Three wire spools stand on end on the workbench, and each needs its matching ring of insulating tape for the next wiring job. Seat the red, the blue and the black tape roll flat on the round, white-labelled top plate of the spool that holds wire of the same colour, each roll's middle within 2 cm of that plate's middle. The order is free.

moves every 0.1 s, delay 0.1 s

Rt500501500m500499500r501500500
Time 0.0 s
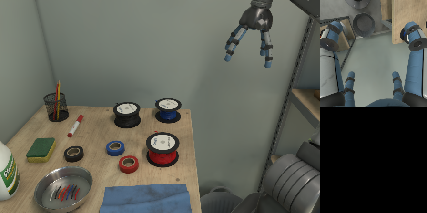C530 R570564446491600502448494585150t500414647i586500647m500586647r414500647e621549381

Rt500504500m500494501r506500501
Rt500514504m500484505r521500506
Rt500515504m500483504r521500505
Rt500514503m500485503r521500504
Rt500509501m500491501r521500502
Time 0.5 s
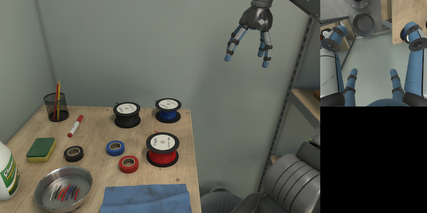C530 R570564446491600502448494585131t500426650i586500647m500573650r430500651e621549381

Rt500508500m500493500r521500501
Rt500507499m500494499r521500499
Rt500508499m500494499r521500498
Rt500509498m500494499r520500496
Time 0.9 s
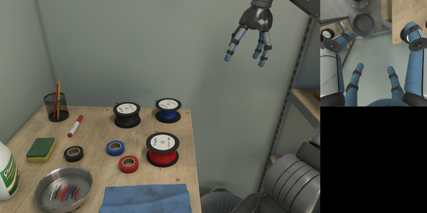C530 R570564446491600502448494585108t500438651i586500647m500562651r455500653e621549381

Rt500510497m500494498r520500495
Rt500510497m500494498r519500494
Rt500506498m500494498r519500492
Rm500493498r518500491
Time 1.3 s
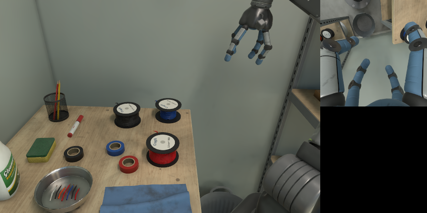C530 R570564446491600502448494585088t500450647i586500647m500554649r479500648e621549381

Rr517500490
R498501499m500497499r516500489
R491502495r515500488
R481506490500501500500r514500487
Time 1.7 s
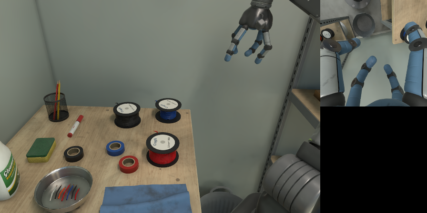C530 R570564446491600502448494585079t500453647i586500647m500547647r500500636e621549381

R467512481498504502500r513500486
R456519475497508504500r512500486
R448525471496510505500r508500488
R445528469496511506500r505500490e502503503
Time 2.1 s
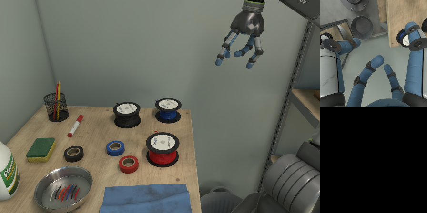C530 R560567441490599501452494587078t500453647i586500647m500547647r517500620e621549380

R444531468496511506500r502500492e503506508
R445532468496511507500r501500493e504511516
R445533468496511507500r501500493e501510517
R446533469497511507500r500500493e498511521
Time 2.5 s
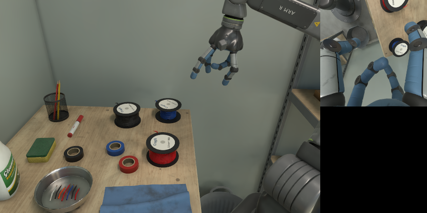C530 R541577430484599498464495593078t500453647i586500647m500547647r522500609e621550382

R445533469497510506500r500500494e493506517
R446534470497510506500r499500494e490502514
R446535470498510506500r499500494e487503517
R447536470498510507500r499500494e484501515
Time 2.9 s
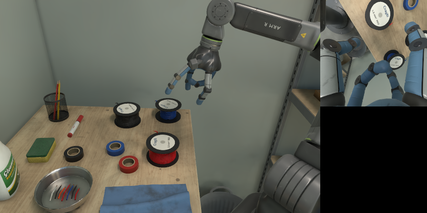C530 R522589420477597498476497597078t500453647i586500647m500547647r522500600e619552388

R447537470498510507500
R448538470498510507500
R448539471498510507500e474494511
R449539471498511507500e471493510
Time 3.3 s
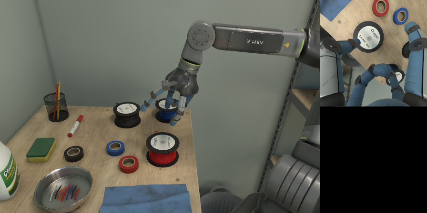C530 R504601410470595499488498599078t500453647i586500647m500547647r521500595e612551392

R449541472499511508500
R451542472499512508500
R455542476499514509500
R461540479499514509500
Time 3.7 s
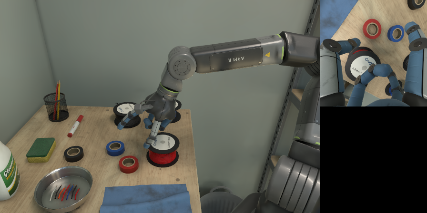C530 R487615401462593502501499600078t500453647i586500647m500547647r521500595e601547393

R471532486500510507500
R482524493
R491513498
hold
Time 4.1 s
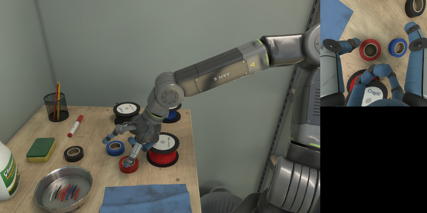C530 R475626395456589506514500599078t500453647i586500647m500547647r521500595e590541388

hold
hold
R500502500
R500511500
R499520500
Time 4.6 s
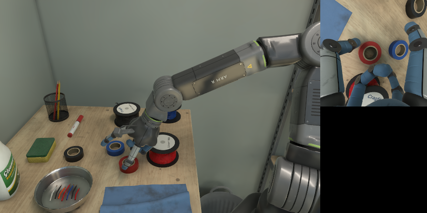C530 R474628395455589507514500599078t500453647i586500647m500547647r521500595e589541388

R499523499
R500520500
R500512500
hold
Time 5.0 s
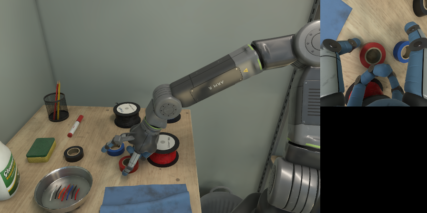C530 R474635395455589507514500599078t500453647i586500647m500547647r521500595e586540388

hold
hold
Rt500511500m500490500
Rt500512500m500486500
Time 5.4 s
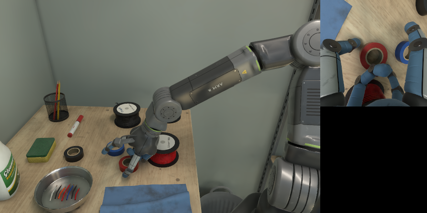C530 R474636395455589507514500599078t500453647i586500647m500547647r521500595e585540388

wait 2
Rt500503500m500493499
Rt500504499m500491498
Rt500506499m500488497
Rt500508498m500487496
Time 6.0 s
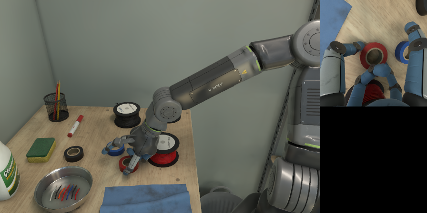C530 R474636395455589507514500599057t500463647i586500647m500536647r521500595e585540388

Rt500509497m500485495
Rt500511497m500484495
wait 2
R500492500e504498497
R501482500
R505466503500501500500
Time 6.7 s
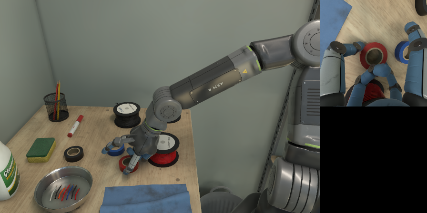C530 R474635395455589507514500599056t500463647i586500647m500535647r521500595e585540388

R511453505500503500500
R521447510500505500500
R530450514500506500500
R540459519500507500500
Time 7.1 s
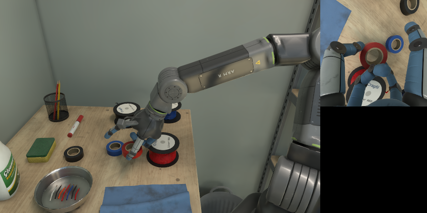C530 R479620397455589508518500598056t500463647i586500647m500535647r521500595e594541387

R547470522500508500500
R550486523500508500500
R547500522500509500500
R535511516500507500500
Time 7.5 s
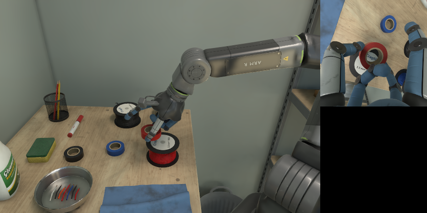C530 R494611404456589512527500596056t500463647i586500647m500535647r521500595e611546386

R521514509
R509511504500502499500
hold
hold
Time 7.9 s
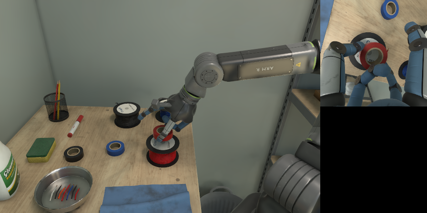C530 R502614407457589514532500595056t500463647i586500647m500535647r521500595e619550384

hold
hold
R499509499
R499518499
R500520499
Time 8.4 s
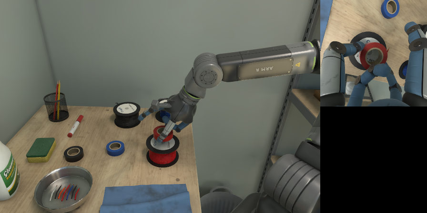C530 R502615407457589515532500595056t500463647i586500647m500535647r521500595e619549384

R500516500
hold
hold
hold
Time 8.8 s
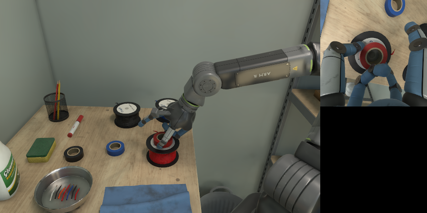C530 R502621407457589515532500595056t500463647i586500647m500535647r521500595e618549384

Rt500487500m500512500
Rt500478499m500513500
Rt500478498m500513500
Rt500491499m500510500
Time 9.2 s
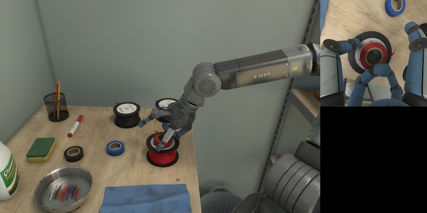C530 R501621407457589515532500595080t500448647i586500647m500544647r521500595e618549384

Rt500505500m500503500
Rt500510501m500500499
Rt500508501m500498500
hold
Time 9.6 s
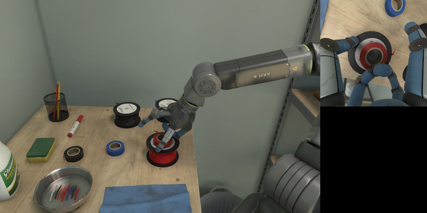C530 R501621407457589515532500595083t500450647i586500647m500548647r521500595e618549384

Rt500502500m500499500
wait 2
R497493500
R492485500
R477479499500500501500
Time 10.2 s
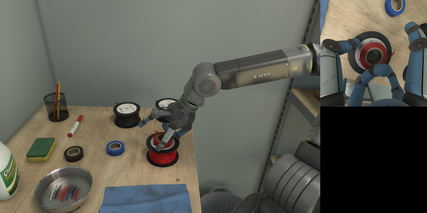C530 R501621407457589515532500595079t500453647i586500647m500547647r521500595e617549384

R461478499500501501500
R447483498
R441489498501501501500
R439495497501501502500
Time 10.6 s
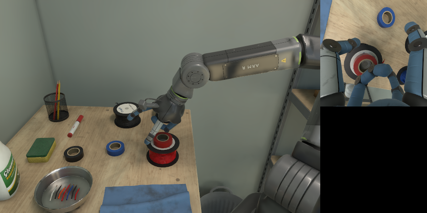C530 R490614407457589515533500595079t500453647i586500647m500547647r521500595e607544385

R440499498e440482490
R445502498e442486487
R449504499e449494495
R451505499501501502500e455505512
